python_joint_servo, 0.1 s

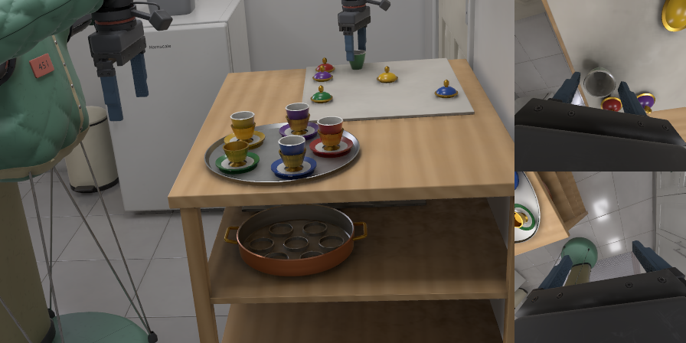R joints 106 82 -82 130 -73 107 -130, 513 -430 243, 0 0 -100, 0 -100 0, 110. L joints 112 62 -120 92 100 -79 6, 803 523 54, 0 0 -100, -34 -94 0, 70. Torso joints 577. Base. Camera 973 -1500 594, -21 89 -40, 98 19 -9
right.servo_j([1.849, 1.435, -1.429, 2.269, -1.273, 1.860, -2.262])
right.gripper.move(0.110)
left.servo_j([1.954, 1.085, -2.097, 1.603, 1.740, -1.378, 0.111])
left.gripper.move(0.070)
torso.move(0.577)
base.move(0.000, 0.000, 0.000)

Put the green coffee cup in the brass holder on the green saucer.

left.servo_j([1.953, 1.085, -2.097, 1.602, 1.740, -1.378, 0.110])
left.gripper.move(0.030)
